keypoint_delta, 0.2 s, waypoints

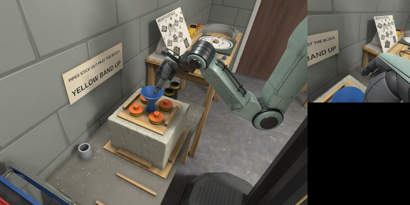R 40 432 691, -49 87 6, 8 -2 100, 81, tips 19 -12 148, 19 125 148, 8 52 87, -13 50 76. Base. Camera 800, 3 62 78, 100 -6 0

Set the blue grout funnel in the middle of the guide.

R514475494501501495501501504t500499500i500501500m500501502r500499503 B500500500
